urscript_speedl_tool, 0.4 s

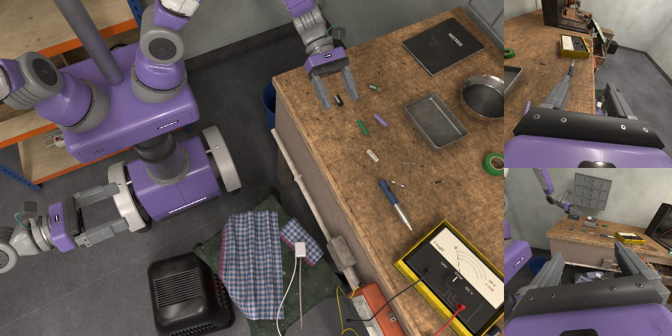R -310 701 222, 90 13 42, 43 -34 -83, 94. L 186 766 510, 33 31 -89, -93 -4 -36, 64. Camera 943, -4 92 40, 100 4 0

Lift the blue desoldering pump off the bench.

speedl(in_tool([0.000, 0.000, 0.000, 0.00, 0.00, 0.00]), a=5) # right
rq_move(0) # right
speedl(in_tool([-0.007, -0.064, 0.221, 0.06, -0.38, 0.01]), a=5) # left
rq_move(81) # left
